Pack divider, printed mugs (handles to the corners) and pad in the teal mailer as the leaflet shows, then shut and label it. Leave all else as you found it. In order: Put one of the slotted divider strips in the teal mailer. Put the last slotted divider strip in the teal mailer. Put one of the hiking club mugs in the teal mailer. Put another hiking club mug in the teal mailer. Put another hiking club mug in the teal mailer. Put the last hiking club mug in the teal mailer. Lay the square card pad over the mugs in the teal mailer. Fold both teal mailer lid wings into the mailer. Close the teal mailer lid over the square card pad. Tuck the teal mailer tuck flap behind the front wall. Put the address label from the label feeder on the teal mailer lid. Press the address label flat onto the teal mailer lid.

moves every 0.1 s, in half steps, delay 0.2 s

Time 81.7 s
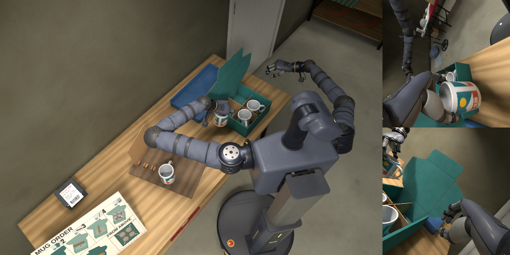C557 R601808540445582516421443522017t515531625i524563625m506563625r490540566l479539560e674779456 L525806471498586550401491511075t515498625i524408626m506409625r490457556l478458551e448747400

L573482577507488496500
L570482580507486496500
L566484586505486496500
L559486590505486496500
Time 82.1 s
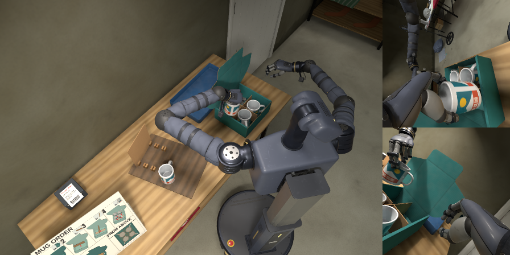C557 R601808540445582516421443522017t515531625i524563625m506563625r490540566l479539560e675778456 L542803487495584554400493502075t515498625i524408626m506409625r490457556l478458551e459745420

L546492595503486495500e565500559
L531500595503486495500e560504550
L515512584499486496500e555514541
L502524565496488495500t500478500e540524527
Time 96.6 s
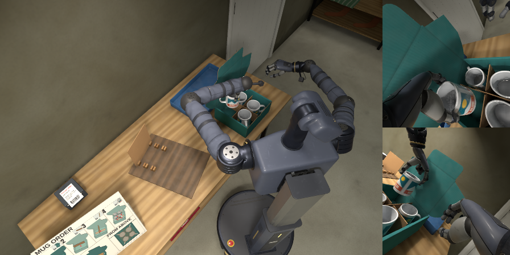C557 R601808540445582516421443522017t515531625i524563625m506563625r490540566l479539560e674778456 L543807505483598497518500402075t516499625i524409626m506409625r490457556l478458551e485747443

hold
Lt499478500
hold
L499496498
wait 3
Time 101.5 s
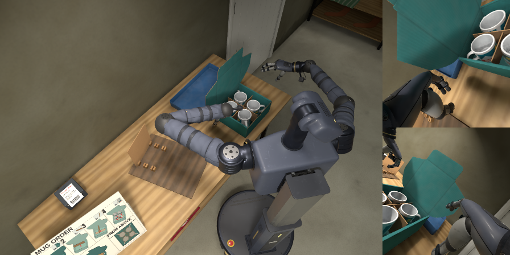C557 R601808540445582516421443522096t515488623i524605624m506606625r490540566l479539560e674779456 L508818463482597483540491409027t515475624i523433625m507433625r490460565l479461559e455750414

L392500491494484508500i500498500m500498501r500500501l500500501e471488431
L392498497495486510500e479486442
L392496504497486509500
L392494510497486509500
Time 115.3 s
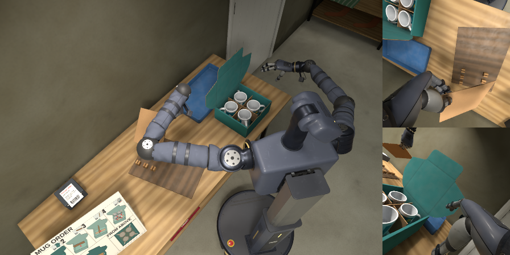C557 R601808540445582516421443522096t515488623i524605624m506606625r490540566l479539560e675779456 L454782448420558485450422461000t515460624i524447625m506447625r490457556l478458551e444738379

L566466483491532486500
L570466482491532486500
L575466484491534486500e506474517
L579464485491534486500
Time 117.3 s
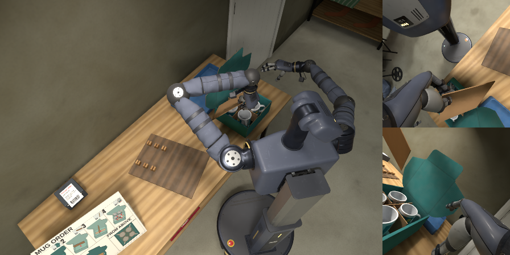C557 R601808540445582516421443522096t515488623i524605624m506606625r490540566l479539560e674778456 L547766456469577556450437559000t515460624i524447625m506447625r490457556l478458551e476713428

L537572555520530510500t500485494m499508496e542528539
L529576551523530512500e536530534
L521578546525530513500
L515578539525528513500
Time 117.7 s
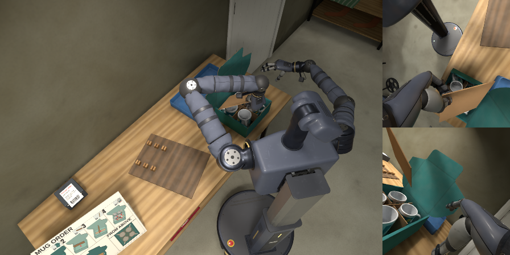C557 R601808540445582516421443522096t515488623i524605624m506606625r490540566l479539560e674779456 L558780469478567571469426560000t515460624i524447625m506447625r490457556l478458551e488718438

L509576529525526513500
L504574520526526515500
L501562510518520511500
L501544502510510505500
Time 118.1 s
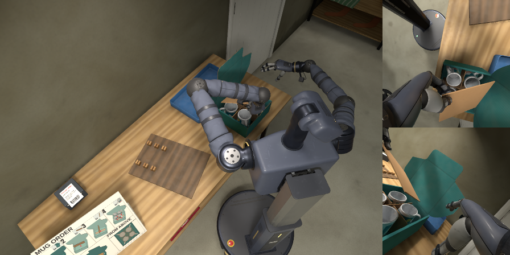C557 R601808540445582516421443522096t515488623i524605624m506606625r490540566l479539560e674778456 L562794477487553584486416552000t515460624i524447625m506447625r490457556l478458551e494725444

L498526501
hold
hold
hold
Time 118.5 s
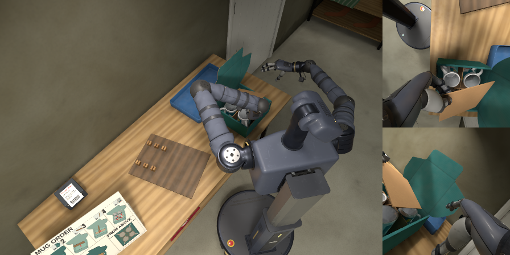C557 R601808540445582516421443522096t515488623i524605624m506606625r490540566l479539560e674778456 L563806479494543590497410543000t515460624i524447625m506447625r490457556l478458551e497730447

hold
hold
hold
hold
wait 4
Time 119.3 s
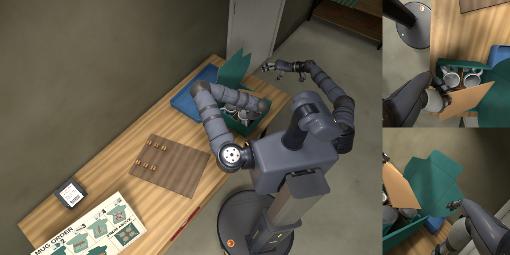C557 R601808540445582516421443522096t515488623i524605624m506606625r490540566l479539560e674778456 L563806479494543590497410543000t515460624i524447625m506447625r490457556l478458551e497731447

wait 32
Li498508496m500507496
hold
hold
hold
L499512503501502502500
L499524509499506503500
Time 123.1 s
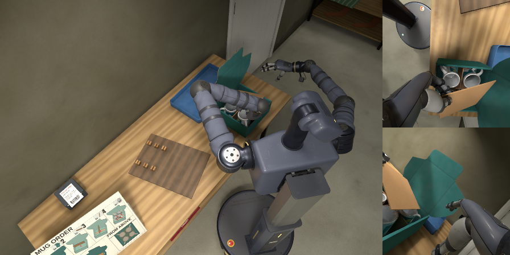C557 R601808540445582516421443522096t515488623i524605624m506606625r490540566l479539560e674778456 L563806479494543590497410543000t515460624i523447624m507447625r490457556l478458551e497731447

L499536511501506502500
L499544511502506499500
L497550505506502498500
L498548501507500496500i499506497
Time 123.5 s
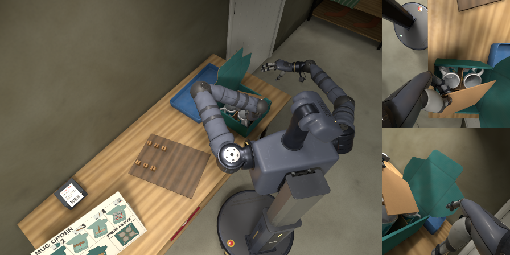C557 R601808540445582516421443522096t515488623i524605624m506606625r490540566l479539560e674778456 L563810481496543590499410543000t515460624i523447624m507447625r490457556l478458551e498733447

L501544497507498496500e497546503
L501538497508498498500e494554502
L499530496e496540499
L499520498504500501500e500526500
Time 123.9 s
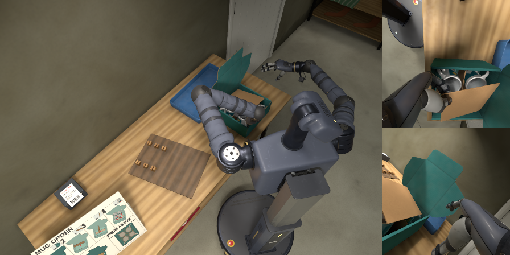C557 R601808540445582516421443522096t515488623i524605624m506606625r490540566l479539560e674779456 L562821481497539592497408539000t515460624i524447624m507447625r490457556l478458551e498742448

L499512498e500514500
Le500504500
hold
hold
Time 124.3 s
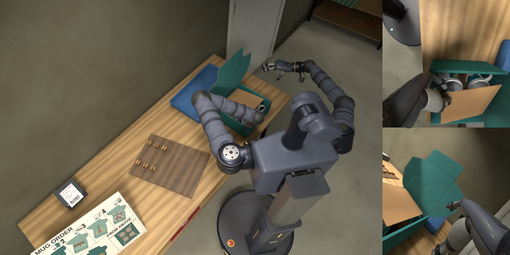C557 R601808540445582516421443522096t515488623i524605624m506606625r490540566l479539560e674779456 L562825481497536593497407536000t515459624i524446624m507446625r490457556l478458551e498749448

hold
hold
Lt501486495i498507498m499509496
L500500500497500499500t501490496i499505498m499507497
L501500496496500499500t500497499i500502499m500502499
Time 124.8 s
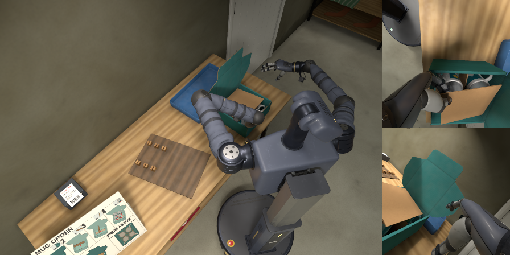C557 R601808540445582516421443522096t515488623i524605624m506606625r490540566l479539560e674778456 L562826481497536593497407535000t515459624i524446624m507446625r490457556l478458551e498749448

L501500491494500500500t500501500i500499500m500499500
L501502485489500499500t500502500i500498500m500497500
L502502480487500498500t500503500i500496500m500497500
L501500477485500499500
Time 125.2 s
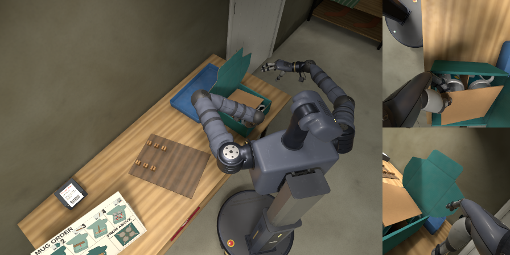C557 R601808540445582516421443522096t515488623i524605624m506606625r490540566l479539560e674778456 L563826480497539592497408539001t515461624i524445625m507445626r490457556l478458551e497748448

L502498474485500499500t500502500i500498500m500497500r500501501l500500501
L501496466487500500500i500501500l500501501
L503490457489500499500i500501500r500501502
L503474451l500500501
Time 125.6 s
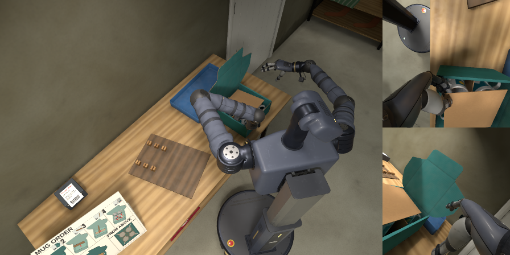C557 R601808540445582516421443522096t515488623i524605624m506606625r490540566l479539560e674778456 L563826474498549587496413549007t515464624i524442625m507442626r490457556l478458551e496747448

L504460448496500499500t500501500i500499500r500500503l500500501
L503460457r500500504l501503503
L502468468t500502501i500498501m499500500r500501503l501502505
L501482483r500500502l501500504
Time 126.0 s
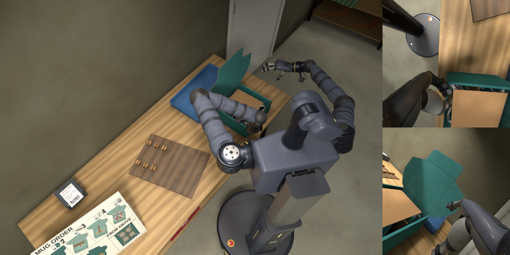C557 R601808540445582516421443522096t515488623i524605624m506606625r490540566l479539560e674778456 L564821465498553585496415552007t515464624i524443625m507441626r490458558l478459552e496745448

L501494496r500500502l501500503
Lr500500502l500500502
Lr500500502l500501502
Lr500500502l500500502
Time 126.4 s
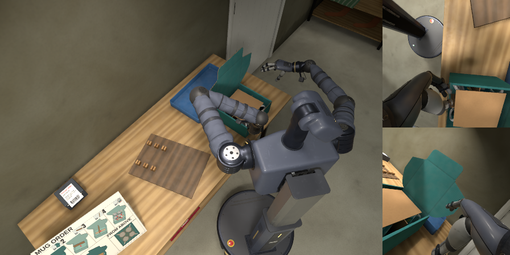C557 R601808540445582516421443522096t515488623i524605624m506606625r490540566l479539560e674778456 L564817461498553585496415553010t515466625i524441626m506441626r490458562l479461557e496742448

hold
hold
Lr500501501
hold
Lr500501501
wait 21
R498494501499504496500 L496484514500494494500t500501500i499499500m500499500
R494488500499508492500 L492466532498486488500t500509500i499491500m500491500
R490480501500512487500 L488448546496478482500t500517500i500483500m500483500
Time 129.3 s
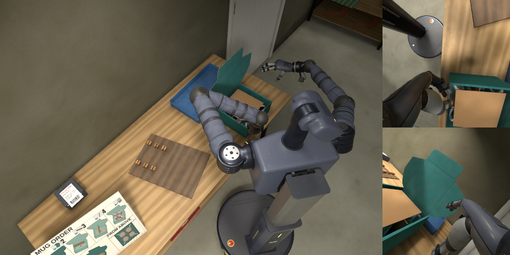C557 R601808540445582516421443522096t515488623i524605624m506606625r490540566l479539560e674778456 L564817461498553585496415553011t515466625i524441626m506441626r490460566l479461560e496742448

R488476502501514485500 L486436553497472478500t500523500i500479500m500479500
R487470506501516485500 L484432556496470476500i500483500m500483500
R487468506502518487500 L484432554497468478500
R486466509503520489500 L484434549497468478500
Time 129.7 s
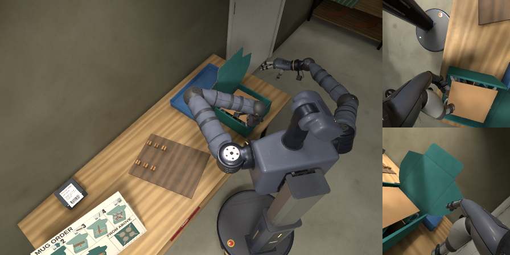C557 R600804540453586520419449529096t515488623i524605624m506606625r490540566l479539560e678774456 L561807469492555583478418553041t515481625i524425626m506425626r490460566l479461560e488738444

R484464509501522491500 L486438547497468478500e477478482
R483462514503522495500e506454511 L487440544497468478500
R482462516504522499500 L486442542497470478500
R483462518503522503500 L486446542497468478500
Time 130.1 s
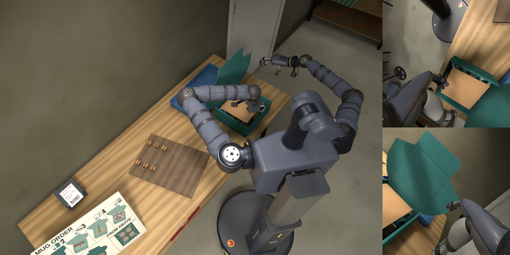C557 R597797542465590527420456540096t515488623i524605624m506606625r490540566l479539560e680766457 L558793480483560578452425547060t515491625i523416626m506416626r490460566l479461560e482733440

R483466518502520508500 L488450540497468478500
R481472519502518512500 L489452537498468480500
R483476518499516515500 L489454537498468480500
R483480518497516518500 L490456535498468480500
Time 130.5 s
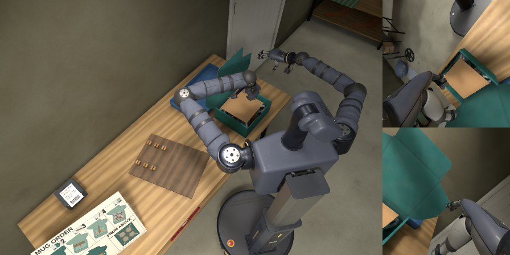C557 R593789547468588534428454551096t515488623i524605624m506606625r490540566l479539560e680758460 L555781489475566571431437535061t515491625i523416626m506416626r490460566l479461560e479731437

R483484518495516518500 L490458533497468478500
R483488518495514516500 L489460531497468478500e499488496
R482488516493512517500 L488462529496468480500
R483490514490512516500 L490466528496468480500
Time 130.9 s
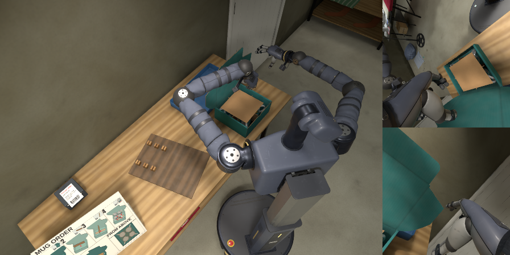C557 R589785551461585537441447560096t515488623i524605624m506606625r490540566l479539560e677757461 L553772496470572563416449518061t515491625i523416626m506416626r490460566l479461560e478730437

R483492514488514514500 L490468528498468480500
R482494514488514514500 L490468528498468480500
R481494513487514513500 L489470525498468480500
R482496510487514511500 L491472524497468478500
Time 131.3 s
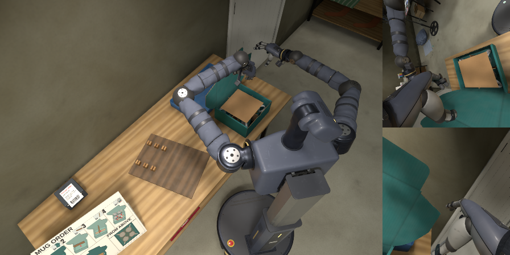C557 R586783554455582535453445569096t515488623i524605624m506606625r490540566l479539560e674758463 L550765502468579553407463498061t515491625i523416626m506416626r490460566l479461560e479728436

R482496510486514509500 L489474525497468478500
R482496508485514507500 L488476523496468480500
R482496508484516507500 L490476522496468480500e501488497
R484498507483516506500 L492476521498468480500
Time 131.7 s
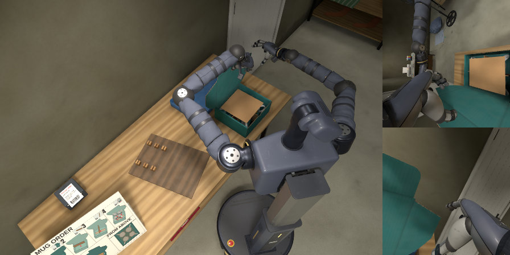C557 R581782556452582531465449579096t515488623i524605624m506606625r490540566l479539560e669759465 L548759507469585543405478476061t515491625i523416626m506416626r490460566l479461560e479727436

R485500507483514506500 L490478520498468480500
R485500505484514503500 L489482518498468480500
R489502506484514501500 L490482520497468478500
R489504504482514502500e478486509 L489482518495468478500
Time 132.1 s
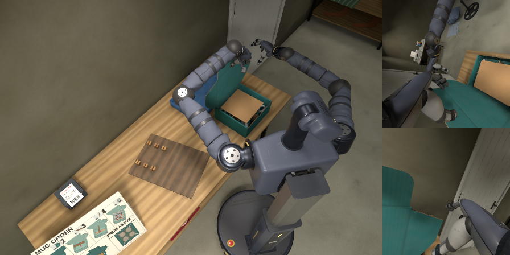C557 R578782558451583526477458588096t515488623i524605624m506606625r490540566l479539560e664759467 L546754511474591533412491454061t515491625i523416626m506416626r490460566l479461560e479726436

R491506505482514502500 L489484518496468480500
R494510502485512501500 L491484518498468480500
R498514501487510500500 L491484518498468480500
R498518501 L490486516495468478500e499490496
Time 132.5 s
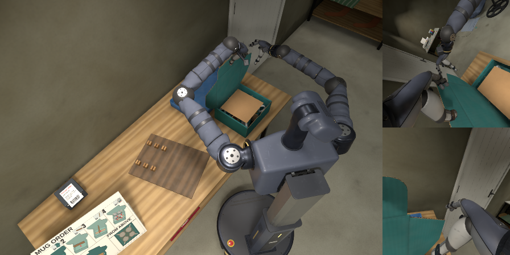C557 R575783559452585520487470595096t515488623i524605624m506606625r490540566l479539560e659757469 L544751515481595524425502434061t515491625i523416626m506416626r490460566l479461560e479726436

R500518500497502499500 L490488516495468478500
R502510499 L490488514498466480500
L490490514498468480500
R500500500 L490490514496468480500
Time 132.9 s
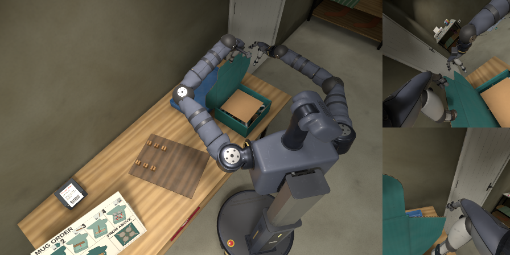C557 R575786559453586517491476597096t515488623i524605624m506606625r490540566l479539560e657758469 L543748519492598518444510418061t515491625i523416626m506416626r490460566l479461560e479724435

L490490514496468480500
L492492513495468478500
L489492512495468478500
L491494511496468480500
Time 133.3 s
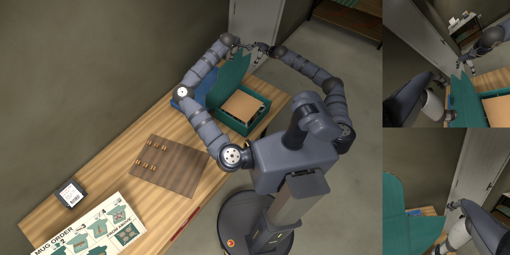C557 R575787559453587517491476597096t515488623i524605624m506606625r490540566l479539560e657758469 L541746522503599514467514407061t515491625i523416626m506416626r490460566l479461560e479724435

L490494509496468480500
L490496509496468480500
L490498509496466480500e501492497
L492500509496466480500
